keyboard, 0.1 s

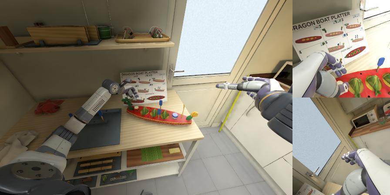R 299 184 316, -29 33 90, 95 -1 31, 96, tips 15 -12 123, 21 106 124, 4 106 125, -13 107 122, -28 104 102. L -73 466 594, 52 85 -2, -6 2 -100, 20, tips 15 -29 124, 24 -64 126, 6 -65 126, -10 -40 66, -21 -39 59. Base. Head 24 38. Camera 673, 0 62 79, 100 0 0

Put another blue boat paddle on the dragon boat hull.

L> a23 r1 s4 q1
